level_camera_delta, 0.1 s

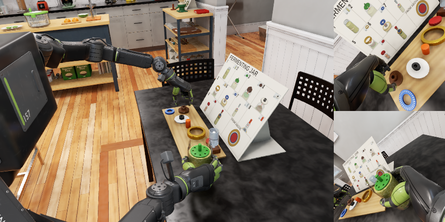R 68 519 590, 7 27 96, 100 0 -7, 70, tips 15 5 124, 21 90 126, 4 91 125, -12 91 122, -28 87 109. L 43 557 1037, 0 100 0, -100 0 10, 26, tips 15 -18 124, 15 -75 126, 7 -44 74, -10 -41 66, -21 -39 59. Base. Camera 610, -3 50 87, 100 7 0

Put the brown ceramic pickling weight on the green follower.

R500500500500500500485t501513500i500495500m500495500r500498500l500501500 L499513500500500500489t500491500i500510500m500500500r500500499l500500500 B500500500
